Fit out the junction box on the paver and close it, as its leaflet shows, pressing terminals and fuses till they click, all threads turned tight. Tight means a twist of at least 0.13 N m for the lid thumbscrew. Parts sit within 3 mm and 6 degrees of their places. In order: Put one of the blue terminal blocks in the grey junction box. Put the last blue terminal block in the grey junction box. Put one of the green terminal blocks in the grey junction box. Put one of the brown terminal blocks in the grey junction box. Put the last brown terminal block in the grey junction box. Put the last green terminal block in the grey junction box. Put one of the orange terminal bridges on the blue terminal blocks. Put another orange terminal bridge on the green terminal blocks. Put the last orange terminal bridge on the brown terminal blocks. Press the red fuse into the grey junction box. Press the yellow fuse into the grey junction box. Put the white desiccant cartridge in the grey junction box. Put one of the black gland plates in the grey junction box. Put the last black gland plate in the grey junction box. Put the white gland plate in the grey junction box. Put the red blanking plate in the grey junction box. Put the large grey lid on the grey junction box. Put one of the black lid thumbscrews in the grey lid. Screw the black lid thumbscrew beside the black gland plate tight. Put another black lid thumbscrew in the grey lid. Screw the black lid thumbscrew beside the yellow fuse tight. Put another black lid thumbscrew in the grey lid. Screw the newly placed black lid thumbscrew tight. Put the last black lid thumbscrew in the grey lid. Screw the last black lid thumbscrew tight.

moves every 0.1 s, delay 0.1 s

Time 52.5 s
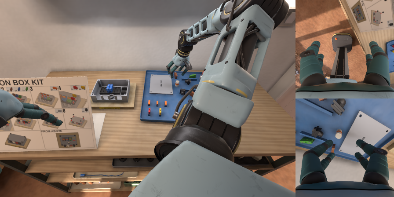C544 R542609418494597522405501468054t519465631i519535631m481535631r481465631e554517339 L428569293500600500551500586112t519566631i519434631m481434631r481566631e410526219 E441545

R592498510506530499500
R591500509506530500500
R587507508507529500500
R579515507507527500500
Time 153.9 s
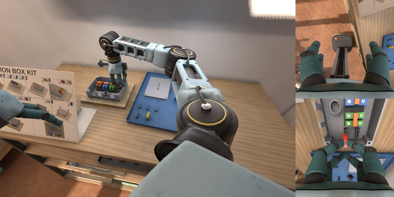C544 R461610394505600499519500598002t518493629i519511630m481504630r481495630e526559358 L429569292500600500551500586112t519566631i519434631m481434631r481566631e411525218 E441545

hold
hold
R500501499502500500500t500528482i500458464
R499503498504500499500
R499508498506500499500
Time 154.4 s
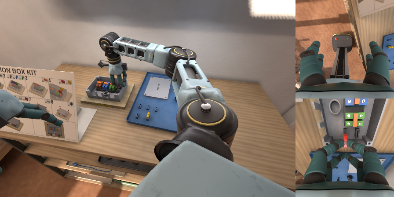C544 R461611394506600500519499598002t518493629i519511630m481504630r481495630e526559357 L429570292500600500551500586112t519566631i519434631m481434631r481566631e411525218 E441545

R499511498506501499500
R500514498
R500514499
R500513499
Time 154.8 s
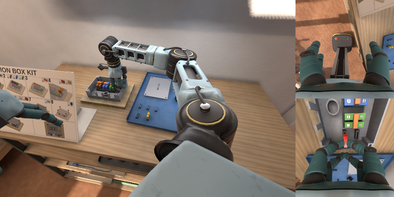C544 R461614394507600505520494598002t518493629i519511630m481504630r481495630e527560357 L429569292500600500551500586112t519566631i519434631m481434631r481566631e411525219 E441545

R500511499501500500500
hold
R501504498
hold
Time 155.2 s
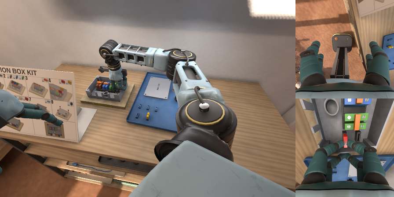C544 R461617394506600506520493598002t518493629i519511630m481504630r481495630e527561358 L429569293500600500551500586112t519566631i519434631m481434631r481566631e411525219 E441545

hold
hold
hold
R501504499
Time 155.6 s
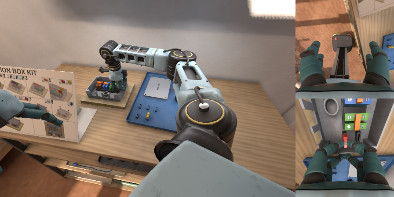C544 R461618394506600506520493598002t518493629i519511630m481504630r481495630e527561358 L429570293500600500551500586112t519566631i519434631m481434631r481566631e411525219 E441545

R501507499
R501510499
R500512499
R500511499
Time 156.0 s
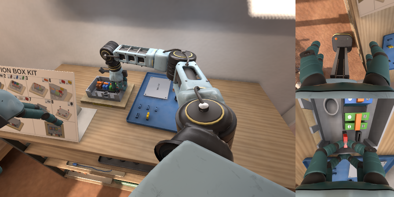C544 R461619395506600507520492598002t518493629i519511630m481504630r481495630e527561358 L429569293500600500551500586112t519566631i519434631m481434631r481566631e411525219 E441545

hold
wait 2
R500502499
R500499499t501521488i500465476m500466474r500533475
R500498499t500508497i500487494m500487493r500513494
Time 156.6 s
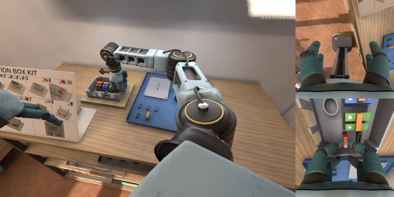C544 R461620395506600507520492598002t518493629i519511630m481504630r481495630e526562358 L428570293500600500551500586112t519566631i519434631m481434631r481566631e411525220 E441545

Rt500499500i500501500m500501500r500499500
Rt500497500i500503500m500503500r500497500
Rt500496500i500504500m500504500r500496500
Rr500497499
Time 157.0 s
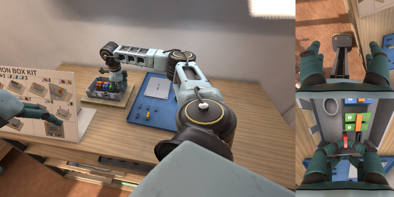C544 R461619394506600506520493598006t518491630i519513630m481506631r481493631e527561357 L429569293500600500551500586112t519566631i519434631m481434631r481566631e411525219 E441545

hold
Ri500499500m500506500r500496500
R501498498t500498501m500506500r500495501
R501492498i500499501
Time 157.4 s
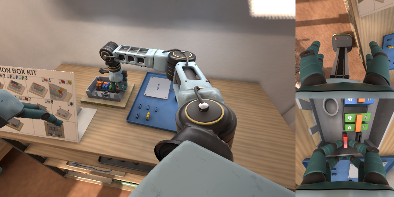C544 R461619394507600506520493598011t518488630i519516630m481510631r481490630e527561357 L429569292500600500551500586112t519566631i519434631m481434631r481566631e411525218 E441545

R502484498t500495501i500503501m500505500r500495501
R505476493500504500500m500504500r500496500
R511472486500511501500
R521475474500522502500r500498500
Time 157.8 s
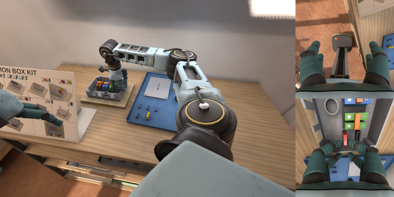C544 R461616393507600506520493598016t518484631i519516631m481516631r481484631e528560357 L429569292500600500551500586112t519566631i519434631m481434631r481566631e411525218 E441545

R531481463499533503500
R537489455499540503500
R540494451498544503500
R540498450498546503500
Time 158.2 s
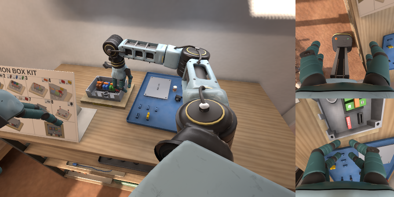C544 R470609383505600505552494585019t518483631i519518631m481517631r481483631e542557355 L429569292500600500551500586112t519566631i519434631m481434631r481566631e411525219 E441545

R540499450497547503500
R539500450497547502500
R539500451496547502500
R538502452496547502500e542487475
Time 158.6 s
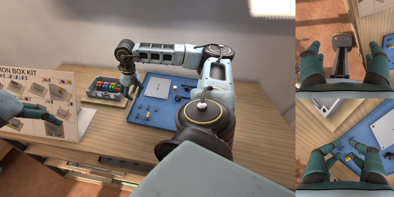C544 R481609370502600502582497556019t518483631i519518631m481517631r481483631e554553351 L429569293500600500551500586112t519566631i519434631m481434631r481566631e411525219 E441545

R538505454496546501500
R534512458496545501500
R530519463496542501500
R521523473496535500500
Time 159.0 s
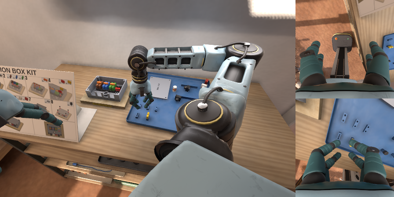C544 R493611355500600498600500506019t518483631i519518631m481517631r481483631e569548341 L428569293500600500551500586112t519566631i519434631m481434631r481566631e411525219 E441545

R513523483497526500500
R506518491
R502512496
R501506497499503500500
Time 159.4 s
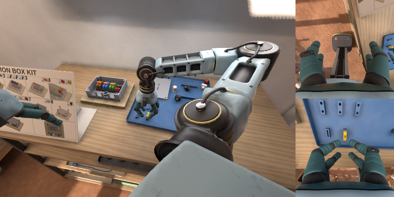C544 R497617350499600495598500480019t518483631i519518631m481517631r481483631e571547339 L428569293500600500551500586112t519566631i519434631m481434631r481566631e411525219 E441545

hold
hold
hold
hold
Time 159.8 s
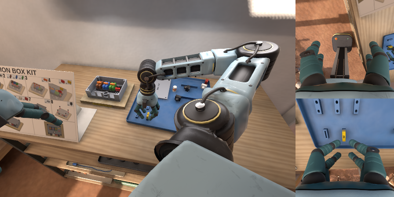C544 R497619350499600494597500477019t518483631i519518631m481517631r481483631e571546339 L428569293500600500551500586112t519566631i519434631m481434631r481566631e411525219 E441545

R499507499
R499515500
R499519500
R500518499501501500500
R500512499
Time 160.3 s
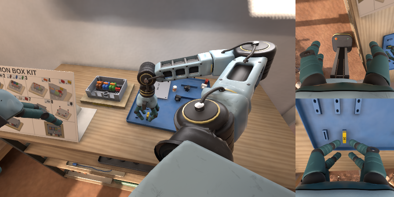C544 R497622350499600494597500477019t518483631i519518631m481517631r481483631e570547340 L428569293500600500551500586112t519566631i519434631m481434631r481566631e411525219 E441545

R500507498
hold
Rt500505500i500495500m500495500r500505500
hold
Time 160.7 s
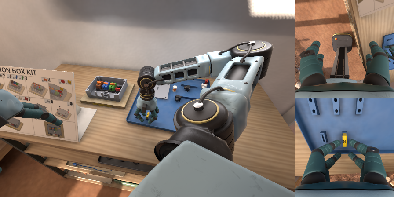C544 R497626350499600495597500476019t518483631i519518631m481517631r481483631e569547341 L428569293500600500551500586112t519566631i519434631m481434631r481566631e411525219 E441545

Ri500494500r500505500
Rt500505500i500494500m500495500r500505500
Rt500505500i500494500m500495500r500505500
Rt500505500i500494500m500495500r500505500
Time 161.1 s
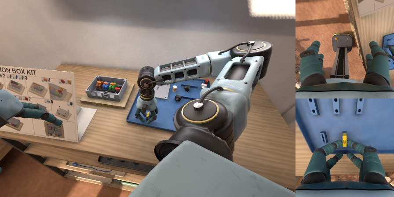C544 R497626350499600495597500476007t518489631i519512632m481512631r481488631e569547341 L428569293500600500551500586112t519566631i519434631m481434631r481566631e411525219 E441545

Rt500499500i500500499m500495500r500505500
Rm500495500r500505500
Rt500508497i500488495m500492497r500508497
Rt500521489i500470483m500475484r500525484
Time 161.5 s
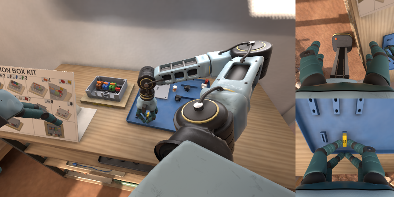C544 R497626350499600495597500476007t518488632i519512632m481507631r481493631e569547341 L428569293500600500551500586112t519566631i519434631m481434631r481566631e411525219 E441545

Rt500531481i500457468m500463468r500538468
Rt500532478i500455462m500460463r500540463
Rm500461464
hold
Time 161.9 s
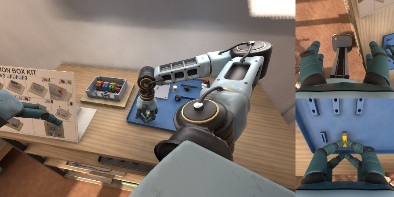C544 R497626350499600495597500476002t518491630i519509631m481504630r481495630e569547341 L428569293500600500551500586112t519566631i519434631m481434631r481566631e411525219 E441545

Rt501531479
hold
hold
R500491499
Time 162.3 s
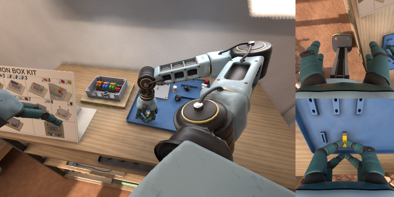C544 R497626350499600495597500476002t519491630i519509631m481504630r481495630e569547341 L428569293500600500551500586112t519566631i519434631m481434631r481566631e411525219 E441545

R500482499500499500500
R498468502500497500500
R496459506500493500500e504503498
R490454516501482500500
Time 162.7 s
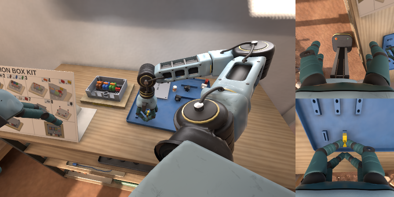C544 R497622350499600495597500477002t519491630i519509631m481504630r481495630e570547340 L428569293500600500551500586112t519566631i519434631m481434631r481566631e411525219 E441545

R483455527501470500500
R476463538501460500500
R471472546501454500500
R467482552501452500500
